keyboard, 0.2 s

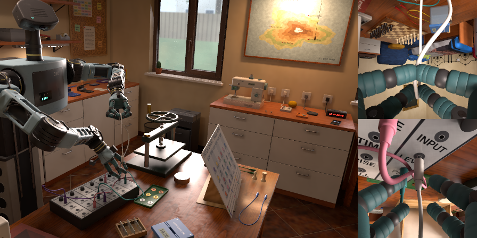R -224 646 1202, 64 77 2, -2 0 100, 24, tips 19 -21 131, 19 20 131, -19 19 131, -19 -17 130. L -232 394 1212, 24 50 -83, 96 0 28, 0, tips 19 4 110, 19 -6 110, -19 -6 129, -19 7 129. Base. Camera 1509, 2 30 95, 100 -6 0

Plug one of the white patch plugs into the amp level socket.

R> a2 r1 j1 thumb 0 1 0 ring 0 -3 1
